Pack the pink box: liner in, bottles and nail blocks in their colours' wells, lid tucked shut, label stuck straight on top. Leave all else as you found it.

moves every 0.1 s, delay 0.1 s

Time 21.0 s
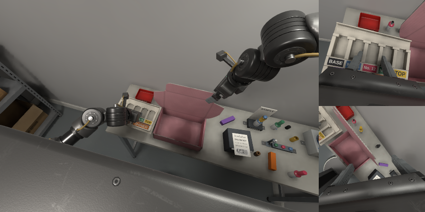C558 R562617340493592538571477567110e618524296 L472669346519581555594502465053e401636276 E515558

R546523472500526512460 L544488474503501500500e504477566
R548526470499529511464 L549494471503501499500e530488557
R552527466498531510500 L557497470503501498500
R554529462497531509500 L563500469503501498500
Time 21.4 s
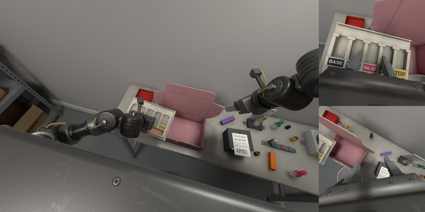C558 R581626329492590542593491537063e638534281 L491663336521578559593503463053e406630296 E515558

R554529460497530508500 L565504474503499498500
R552528460497530506500 L564508481503497498500
R550528460497530503500e523525452 L557516494503496497500
R550529461497530501500 L548525507502495497500
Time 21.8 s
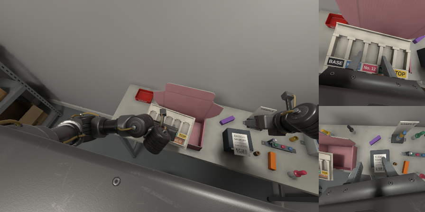C558 R601638314499591541600503496056e651545262 L514664327522574563593503464053e431631308 E515558

R550529461498529500500e515524454 L532527516501495497500
R552530460498529498500e512523456 L519524516500496498500e529479522
R552530460499529496500e508521462 L507515510500498499500
R552530460500530495500 L502505505
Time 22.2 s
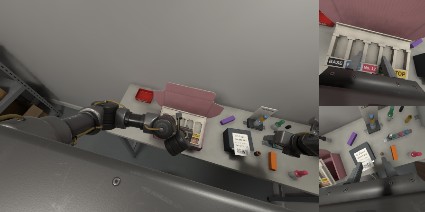C558 R621649298514593535590503457056e658554243 L529673330520572566596500471053e449623318 E515558

R551532462502530493500
R552533463503531491500 L499500500
R549533468505530488500
R546534473507530487500
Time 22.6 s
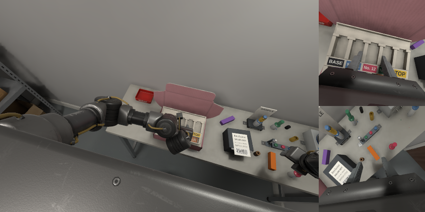C558 R642662283535590527565497424056e660561233 L530675332520572567596500471053e452620321 E515558

R537530480508526486500
R528526487508522487500
R517518493507515489500
R511512497505510493500
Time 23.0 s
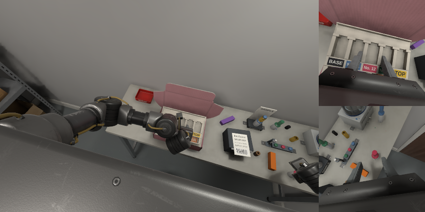C558 R658674274558579518533497406056e657570238 L530675332520572567596500471053e451620321 E515558

R506507498503506496500
hold
hold
hold
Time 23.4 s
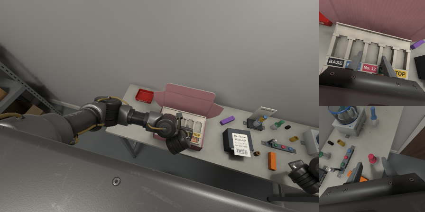C558 R661678273565574516523500403056e656575242 L530675332520572566596500471053e452620321 E515558

hold
hold
R501508501 L502505505501500499500
R502517501 L503511509502500499500
R505528502e494515504 L502518510500500500500
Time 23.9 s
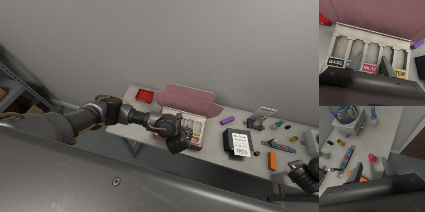C558 R661680273565574516523500403056e656576242 L531676333521571567596500471053e452620322 E515558

R507533503500500500500e493519504 L501524505497500501500
R510532503e493518505 L500529502491500503500
R511525503e494514503 L500531500487500504500
R512519503e496511499 L499531500487500504500
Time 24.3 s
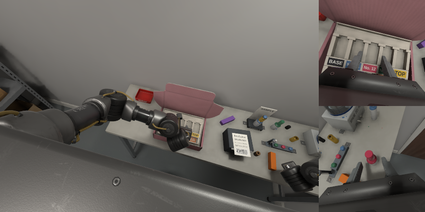C558 R664692274565574515523500403056e653582244 L531686335519576562596500471054e456616324 E515558

R511515503 L499529500490500503500
R507509502 L500523499494500501500
L500517499
L500509500
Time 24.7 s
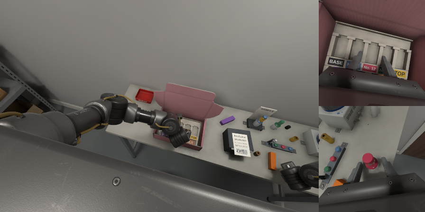C558 R668697275565574515523500403056e651586244 L531697334516584553596500471053e457618322 E515558

hold
hold
R500499500500501500460 L499500500500500500513
R500500500500501500460
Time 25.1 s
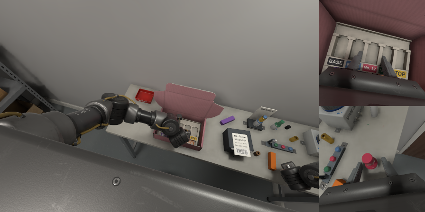C558 R668697275565574516523500403056e652586244 L531698335516584552596500471053e458618322 E515558

R500500500500500500460
R500500500500500500460 L500500500
R500499500500500500461
hold
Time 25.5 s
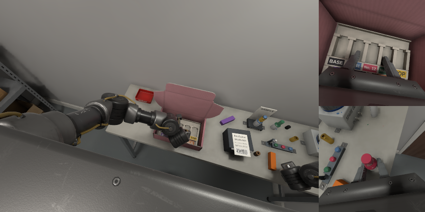C558 R668697275565574515523500403029e652586244 L531698335516584552596500471066e457618322 E515558

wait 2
R499491500 L500489500
R499481500499499500500 L500477500
R496470502497495504500 L500463499500501499500e489506496
R492465505493490508500 L500455499499503498500e486511492
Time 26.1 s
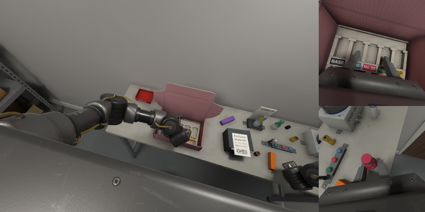C558 R668692275565575515524499403029e654581241 L531693335516584552596500471066e455619321 E515558

R484461511490483512500 L501449501496509494500e478506497
R475461517489478515500 L503448503493516489478e470496508
R464462522490474517500 L512446504491521482500e460481523
R454464526491472518500 L521445502491523476500
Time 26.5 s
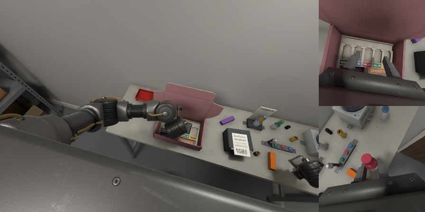C558 R662680279550585518543493410029e658570236 L531676335528584546592491461066e447621321 E515558

R446466527493470517500 L532447497494523471500
R441468526495468517500 L538451491498522467500
R438471524498468517500 L537456486501519465500
R437473522500468516500 L530459484504517464500
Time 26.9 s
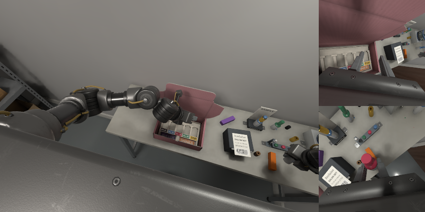C558 R643666289521595523575499434029e660562233 L543656334566571525567458439044e432615326 E515558

R434476520502468516500e499492511 L524463483507515463500
R433478520503467516500e498495515 L519467485509514463500
R434482519504468517500e497497518 L517475488509512467500
R435485519505469517500 L517482492509509472500
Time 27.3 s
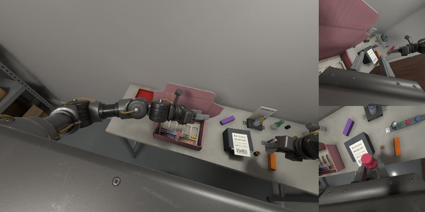C558 R615655298486595527595520477029e659559239 L553640327596525509523440423044e424625315 E515558

R438490519507469517500 L517490495507506480500
R440493520508469518500 L513495497505504486500
R443495522508470519500 L507497499
R444497523508471520500e487513538 L502499500501501497500
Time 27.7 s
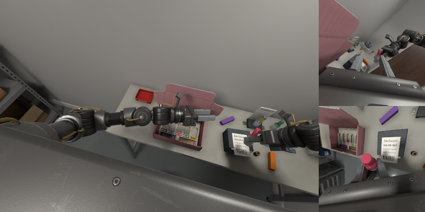C558 R594652304459588523591539514029e657561246 L559637325600501503503444417044e427628311 E515558

R446497525508473520500
R451497524508475520500
R459494521507479518500
R467493516506483515500 L500500499
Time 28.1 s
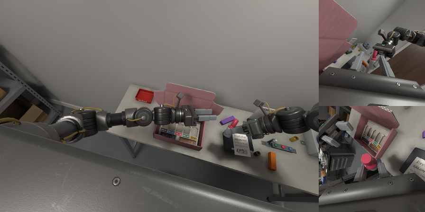C558 R573650313431571510566557549029e651566261 L559636325600499502501444417044e428628311 E515558

R477493511504489511500
R484495507502493508500
R492497503501496504500
hold
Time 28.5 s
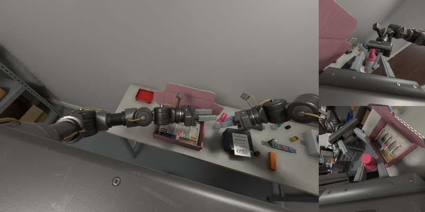C558 R563647318419558500545563563029e646570270 L559636325600499502501444417044e428628311 E515558

hold
hold
L506500500
L512500500
L519499500500500501500
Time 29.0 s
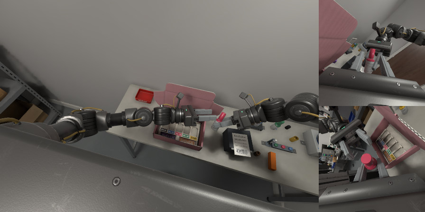C558 R562647319418557499544563564029e645571271 L560636325600499502501444417044e429628311 E515558

L521499500e520498505
R500500500 L520500499
L516500499
L509499500
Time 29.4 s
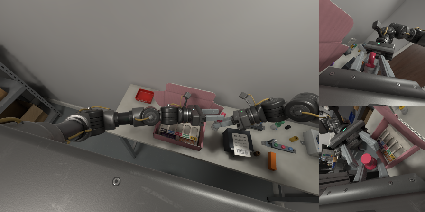C558 R562647319418557499544563564029e645571271 L567636325600500501501444417044e436628312 E515558

hold
hold
L499500500500500500460
L499500500500500500460
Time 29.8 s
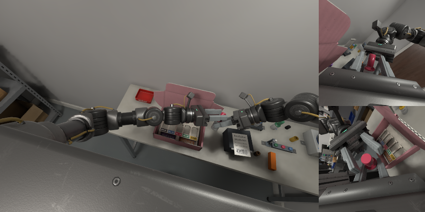C558 R562647319418557499544563564029e645571271 L570636325600500502501444417044e438628312 E515558

L500500500500500500460
L500500500500500500467
hold
hold
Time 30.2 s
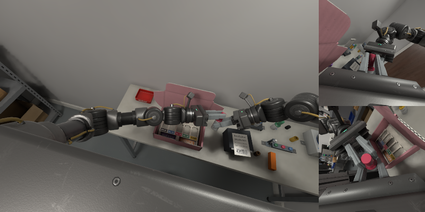C558 R562647319418557499544563564029e645571271 L570636325600500502501444417018e438628312 E515558

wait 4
R500500499500500500523
hold
hold
R500499500
hold
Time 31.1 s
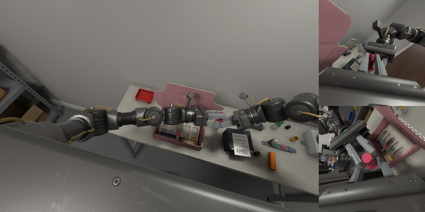C558 R562647318418557499544563564051e645571271 L570636325600500502501444417018e438628312 E515558

hold
R504497500 L499503500500500501500
R513491500 L496508502499499504500
R524485500500502498500 L493517502497496509500
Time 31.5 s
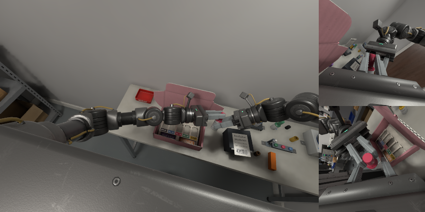C558 R563647319418557499544563564052e645570270 L570637325600501502502444417018e438628312 E515558

R534480500499506495500 L490524498495492515500
R542480500497512489500 L485532492493488521500
R549484499495519482500 L476539489493484527500e488506491
R557491497493524477500e516471469 L466544494493482530500
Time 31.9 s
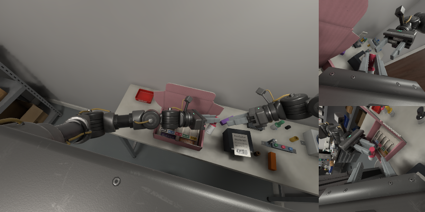C558 R577640319425565507557560557052e650563263 L565647324596523513524441423018e435629310 E515558

R564497496492527476500e513475469 L459545506493480531500
R571504494492528477500e511481471 L456545523494479532500
R576510493492529478500e509487474 L457543537495479532500
R579515491492529479504e506492479 L463541548495480532500e509497507
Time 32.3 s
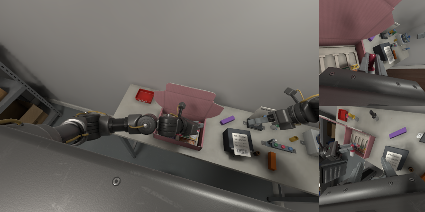C558 R603639317454586522588541524052e657554251 L550665328572561532565454440018e432631309 E515558

R577520490493528480500e504497485 L469541550495480532500e538498505
R577523488493527481500e503501489 L476538545496481531500
R576525486494526482500e502503493 L484534532497484527500
R575526484495527483500 L490529519497488521500
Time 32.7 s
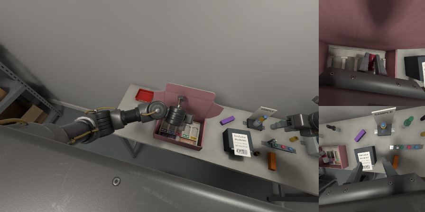C558 R633646313487596524597517486056e658552243 L538680346533585542591484462018e443629311 E515558

R573527482497526483500 L494521510498492514500
R571527478498526483500 L496512505499496508500
R571526475499526483500
R569525472501527483500e500512496 L500501500
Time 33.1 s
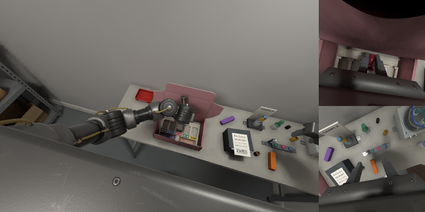C558 R661656305516597520588495452056e658555241 L535687350513590542596500471018e455628310 E515558

R568524469503526482500e500512495
R566522464506526481500e501513489
R564519460508526481500e501515486
R561518457512525480500e501517481
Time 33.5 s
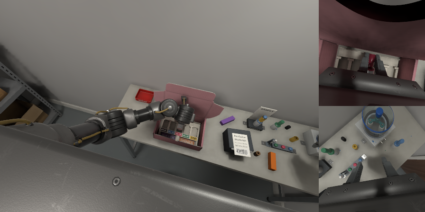C558 R688665293544589514563481424056e659560238 L535688350513590542596500471018e456628310 E515558

R557518457516524480500e500521478
R548519462519521481500
R537520473520516484500
R525519485517510487500
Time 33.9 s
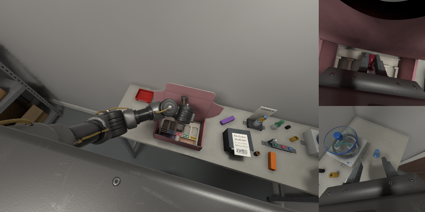C558 R709672278568572513531487406056e659567231 L535687350513590542596500471018e456628310 E515558

R516516494513506491500
R508510498508503495500
hold
hold
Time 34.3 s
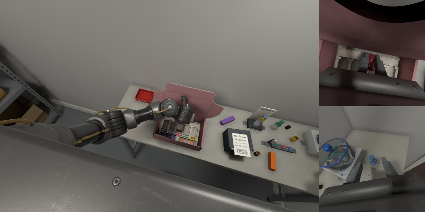C558 R715677275577561518523500403056e657575231 L535687350513590542596500471018e456628310 E515558

hold
hold
R500509501 L500505500
R501519501 L500510500501499500500
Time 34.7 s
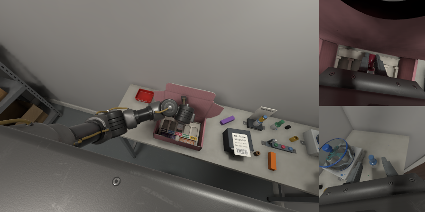C558 R715677275577561518523500403056e657575231 L535687350513590542596499471018e456628310 E515558

R504530502 L500514500
R507535503 L500513500501500500500
R511533504 L499510498
R513525504 L499506497
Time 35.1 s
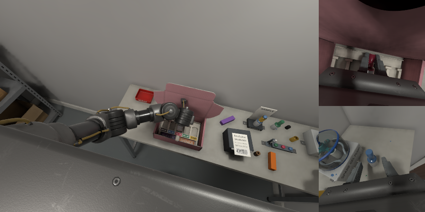C558 R717689276577561518523500403056e654584237 L535693350513589543596500471018e456628311 E515558

R515518503 L499506497497500501500
R513513503 L499508499494500502500
R509507502 L500510500493500502500
L500510500495500502500
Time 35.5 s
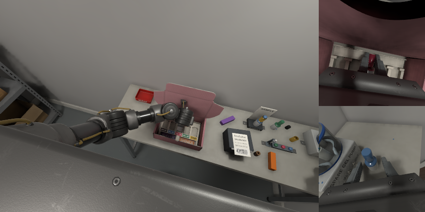C558 R723696277577561518523500403056e647597243 L535696349511592538596500471018e458628310 E515558

L500506499497500501500
L499505499
R500500500500500500460 L499504499499499500512
R500500501500500500460
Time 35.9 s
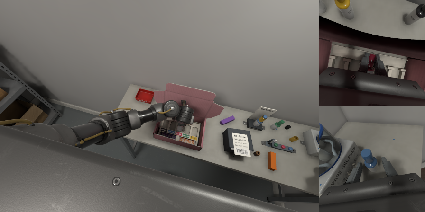C558 R723696277577561518523500403056e647597244 L536697349511593536596500471018e460628310 E515558

R500500500500500500460 L499504499
R500500500500500500460
R500500500500500500462
hold
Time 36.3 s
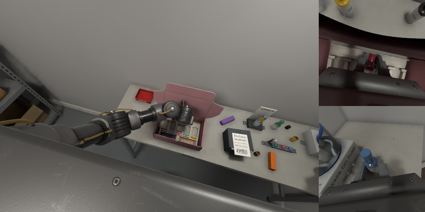C558 R723696277577561518523500403029e647597243 L535698349510593535596500472030e460628309 E515558

hold
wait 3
R500490500 L499492498
R499480500498500501500 L499482496500501499500e495501499
R497469499494498505500 L499472494502503495500
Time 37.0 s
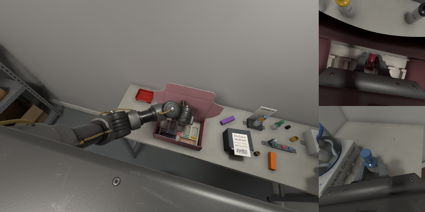C558 R723695277577561518523500403029e649593242 L535696348510593535596500472030e459629308 E515558

R490466500488494509500 L499467493503507489500
R477465503483489514500 L499465489504511482500
R463467507480484518500 L499464486506513476514
R449472513481480520500 L498466481507515472500
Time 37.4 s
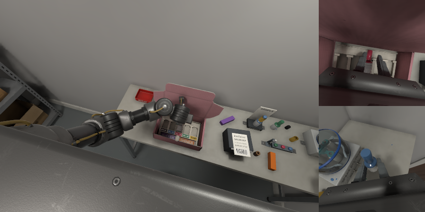C558 R717682278566574514534487407029e656574237 L535683345530588537591486462030e443631309 E515558

R439478517483477521500 L496470475506515469500
R432483521487476520500 L494474469506515468500
R430486522490475519500 L493477465508513467500
R428489523493475518500 L493479461509511467500
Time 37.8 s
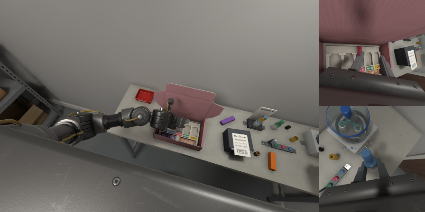C558 R697675283544589512560481422029e659566234 L534673337563569535574460446044e423630307 E515558

R428491523495476517500 L494480460510509466500
R427492524497476517500 L499479461511507467500
R427493523499476516500 L505478466512504468500
R427494522500476516500 L513479476512501473500
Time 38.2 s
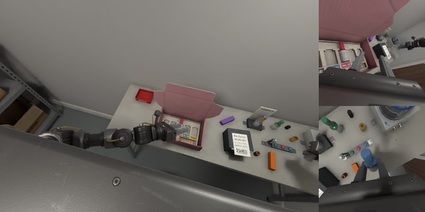C558 R669671293518597516585493447029e659562235 L532665322590531531544442432044e408634291 E515558

R427496521501476515500e497500518 L519482487511500478500
R426497520502476515500e496500522 L520487496508499485500
R425498519503476515500 L516492501505499490500
R424498516503476515500
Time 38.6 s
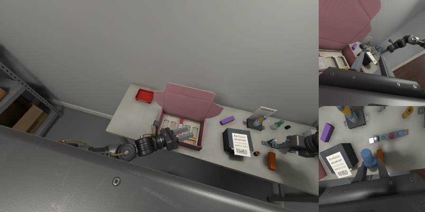C558 R641669301493598518597511476029e658562241 L538658315595498532525441423044e413639282 E515558

R423498514504476515500 L502499500501500498500
R424499511505477515500
R424501510506477516500e490513526
R425502508506477517500
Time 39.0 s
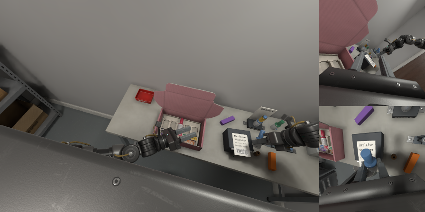C558 R612668306469593517595530508029e656565250 L540657316594493532523442422044e416640281 E515558

R425502507506477517500
R425502505506477517500
R425501504507477518500
R426500503507477519500e475523535 L500500500
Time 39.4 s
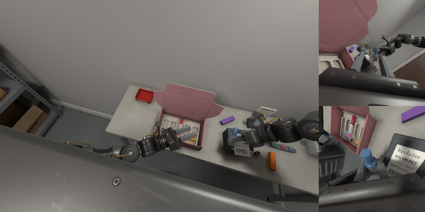C558 R583669309445583510579548539029e650572261 L540657315594494532523442422044e415640281 E515558

R429499503507477519500
R440497503506480517500
R452496503504484515500
R467496502503489511500
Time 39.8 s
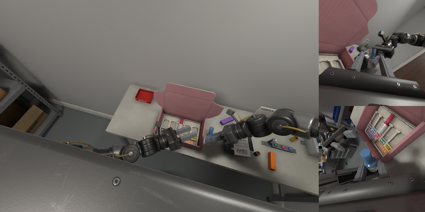C558 R556669310425566497550559564029e640581274 L540657316594494532523442422044e416640281 E515558

R478497501502493508500
R489499500501496504500
hold
hold
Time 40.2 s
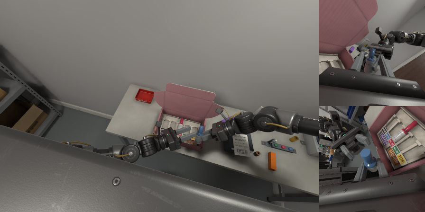C558 R546668310419557490534562570029e634585279 L540657316594493532523442422044e416640281 E515558

hold
L505499502
L511498504
L518498506
